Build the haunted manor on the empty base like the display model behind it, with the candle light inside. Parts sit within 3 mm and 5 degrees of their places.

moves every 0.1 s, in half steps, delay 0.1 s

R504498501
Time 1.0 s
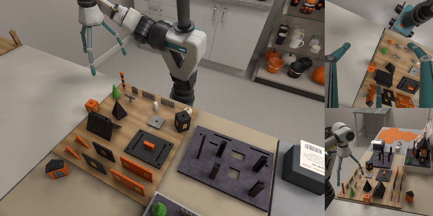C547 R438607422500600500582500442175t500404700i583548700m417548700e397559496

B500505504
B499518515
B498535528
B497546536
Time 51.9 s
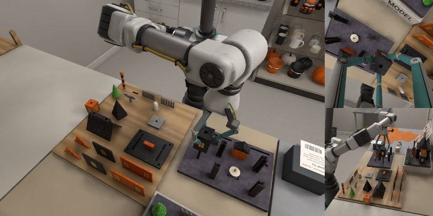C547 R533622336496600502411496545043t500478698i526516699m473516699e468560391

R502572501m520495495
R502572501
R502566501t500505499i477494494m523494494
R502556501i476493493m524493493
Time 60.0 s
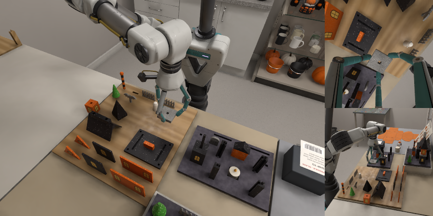C547 R506627364499600502546499589056t500470698i532518699m468517699e438548423

R583428415501498498500e588484432
R585432412501498498500
R585438412
R585452412501498498500
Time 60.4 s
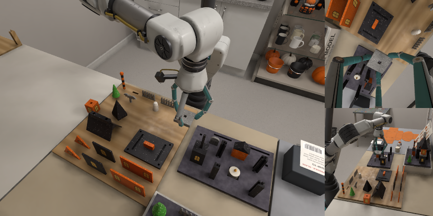C547 R519615350501600503545497589056t500470698i532518699m468517699e453545411

R580472418
R561504439
R536526464
R513528486
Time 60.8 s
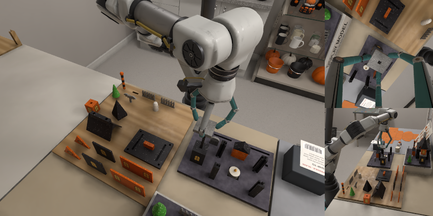C547 R532612337501600505545495589056t500470698i532518699m468517699e469546400

R503516497
hold
hold
hold
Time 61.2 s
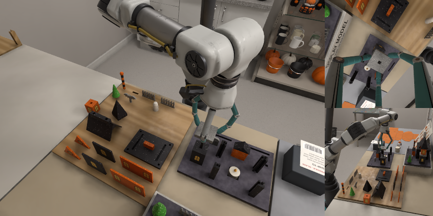C547 R532615336502600504545496589056t500470698i532518699m468517699e470548399

hold
R502502501
R500506502498498500500t500510498i480492495m520491495
R499510502495496503500
R499512502
R500512502
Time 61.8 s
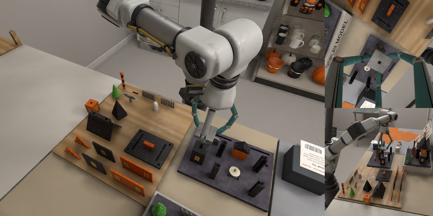C547 R532616336501600503544497590056t500470698i532518699m468517699e469548399

R502512501
R502514501
R502512501
R502510501
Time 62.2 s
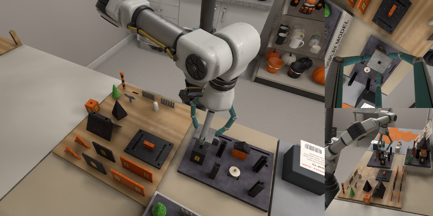C547 R532618336500600502543498590056t500470698i532518699m468517699e469548399

hold
hold
hold
R502520501
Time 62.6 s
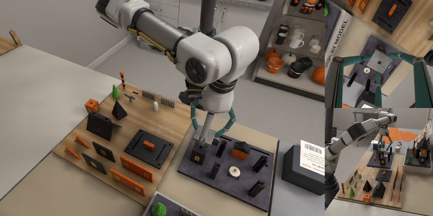C547 R532619336500600502543498590056t500470698i532518699m468517699e468549399

R502540501e492514492
R502562501e489520488
R502568501500498500500t500509499i480491495m521492495e490522486
R502564501
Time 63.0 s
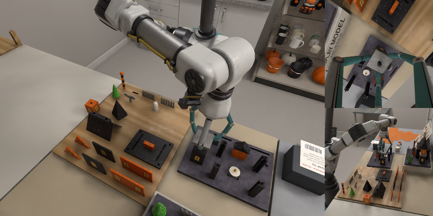C547 R532626336500600502543498590056t500470698i532518699m468517699e468550398

R502556501
R502536501
R502518501
hold
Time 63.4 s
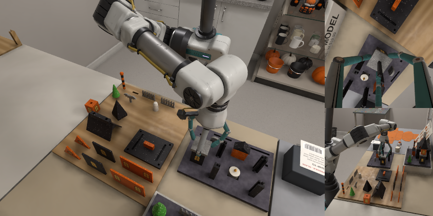C547 R532635336500600502542498591056t500469699i532518699m468517699e466553396

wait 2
Rt500505499i490495498m511496498
Rt500499500i500500501m500500501
Ri501500500m499500500
Rt500498500i501501500m499501500
Rt500498500i501501499m499501499
Rt500497500i502502500m498501500
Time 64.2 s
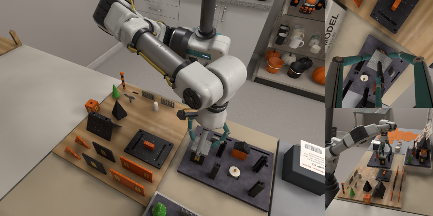C547 R532635336500600502542498591060t500467699i534519699m466518699e466553396

Rt500491500i506504500m495504500
R502498501t500491501i505503501
Ri502501500m498502500
hold
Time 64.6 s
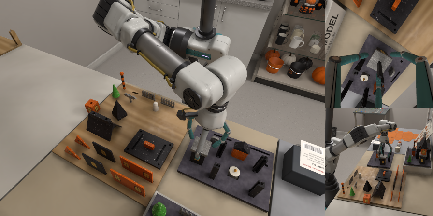C547 R532636336500600502542498591074t500458699i539522699m461521699e466553396

Rt500499500m501500500
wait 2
R502478501
R501460504t500503500i498499500m502499500
R492448517t500508500i493496500m507496500
R480450536t500512500i490494500m510495500
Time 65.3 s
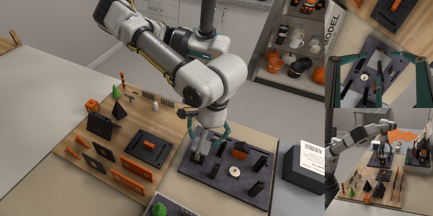C547 R532633336501600502542498591074t500457699i538522699m462521699e466553396

R459458564500502500500t500512500i490494500m510495500
R440464588t500512500i490494500m510494500
R425472602t500512500i490495500m510494500
R418478606t500505500i491495500m509495500e408482592
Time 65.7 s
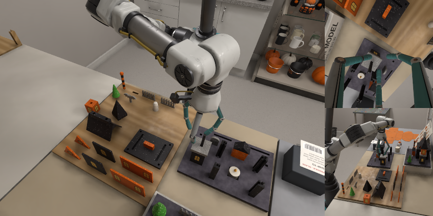C547 R526626345501600501543499590045t500472700i526515699m474515699e459548404

R410484601500502502500t500504500i496498500m504498500e407492596
R402488593i500499500e409500598
R391492573500502502500t500507498i495497498m505497498
R384496546t500501500i499499500m501499500
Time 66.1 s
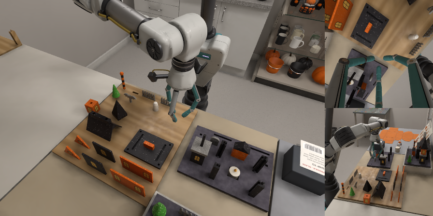C547 R510623362501600500544499590029t500480700i518511699m482510699e443546420

R386500498500502502500t500503499i497498499m503498499
R396506450500504502500t500497501i501501501m498501501
R418508407m499501501e489530474
R437510384i501501501e513526445
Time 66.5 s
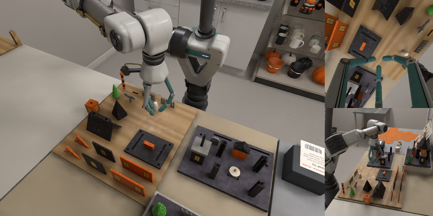C547 R491623364501600500545500589022t500483699i516509698m485509698e431551430

R457512373500502502500e529522429
R468516368
R476522368
R482526374
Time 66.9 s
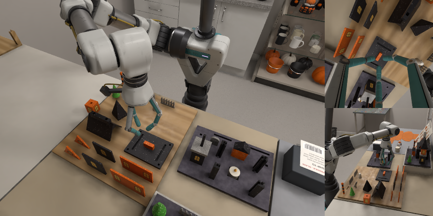C547 R482625347501600501546499589026t500481699i517510699m483510700e435554419

R490532397496502501500
R495534425
R497526457
hold
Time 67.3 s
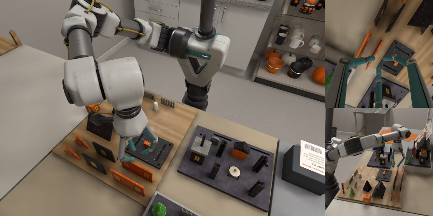C547 R479630326500600501547499588026t500481699i517510699m483510700e442560406

hold
hold
hold
R502516501
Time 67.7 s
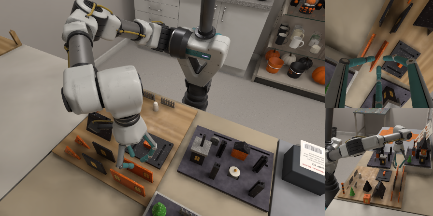C547 R479632323500600500547500588026t500481699i517510699m483510700e443562405

R502532501t500503500i498499500m502498500
R502546501t500505500i496498500m504497500
R502544501t500505500m504497500
R502530501t500501500i500500501m501500500
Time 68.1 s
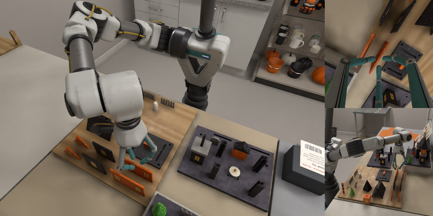C547 R479636323500600500547500588023t500482699i516509699m484509700e442563404

Rt500505499i494497498m506497498
Rt500501500i498499500m502500500
Rt500503499i496497499m504498499
Rt500507498i491495497m509495497
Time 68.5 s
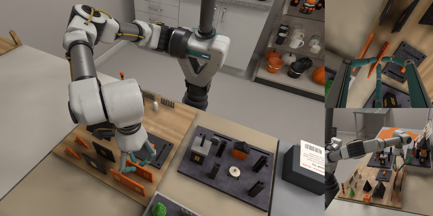C547 R479641323500600500547500588011t500488699i511506698m490506699e441565404

Rt500513495i484491493m516490493
Rt500514495i485491493m515490493
Rt500514495i489491495m512490495
hold
